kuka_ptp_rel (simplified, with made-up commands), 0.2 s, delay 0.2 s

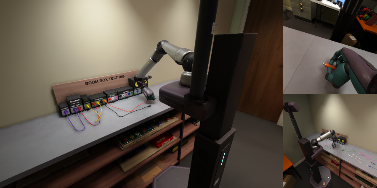R joints 18 79 28 67 141 -84 35, 489 -91 22, -5 -34 -94, -99 16 -1, 0, tips 18 36 106, 19 56 108, 7 45 63, -10 42 56, -22 42 51. Torso joints 807. Base. Camera -315 594 515, 76 -53 -38, -58 -81 -3

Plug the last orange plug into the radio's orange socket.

PTP_REL {A1 -2.77, A2 -5.95, A3 2.29, A4 4.93, A5 -4.02, A6 0.90, A7 -3.27}
